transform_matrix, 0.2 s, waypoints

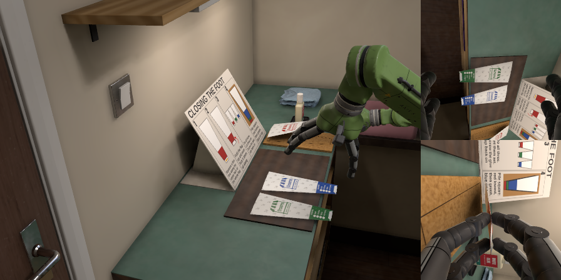R 672 -247 868, 98 0 -21, 21 0 98, 0, tips 19 -7 148, 18 7 149, -18 8 149, -18 -7 149. L 628 347 1064, 32 -18 -93, 95 6 32, 126, tips 19 74 147, 18 -74 146, -18 -74 146, -18 74 146. Base. Camera 542 1229 1572, 33 -82 -46, -94 -34 -6
right matrix: -0.004 0.206 0.978 0.672 1.000 0.003 0.004 -0.247 -0.002 0.978 -0.206 0.868; gripper: 0.000; thumb: 0.019 -0.007 0.148; index: 0.018 0.007 0.149; middle: -0.018 0.008 0.149; ring: -0.018 -0.007 0.149
left matrix: 0.002 0.946 0.324 0.628 0.982 0.059 -0.181 0.347 -0.190 0.319 -0.929 1.064; gripper: 0.126; thumb: 0.019 0.074 0.147; index: 0.018 -0.074 0.146; middle: -0.018 -0.074 0.146; ring: -0.018 0.074 0.146
base: 0.000 0.000 0.000

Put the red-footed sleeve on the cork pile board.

right matrix: -0.010 0.216 0.976 0.671 1.000 0.001 0.010 -0.246 0.001 0.976 -0.216 0.858; thumb: 0.019 0.002 0.145; index: 0.018 -0.005 0.144; middle: -0.018 -0.004 0.144; ring: -0.018 0.005 0.144
left matrix: 0.002 0.946 0.324 0.629 0.982 0.060 -0.181 0.347 -0.191 0.318 -0.929 1.064; thumb: 0.019 0.075 0.147
